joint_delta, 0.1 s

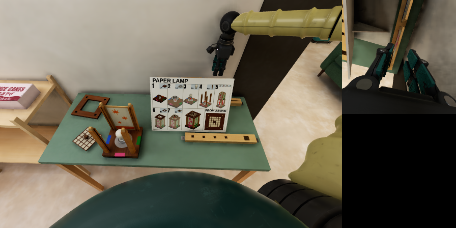R joints 125 60 47 100 -75 -76 -41, 730 -440 250, -1 0 -100, 96 -29 -1, 34. Torso joints 663. Base. Head -15 52. Camera 124 -20 745, 60 -16 -78, -25 -97 0

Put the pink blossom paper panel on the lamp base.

R499501498504498503502500 B500500500
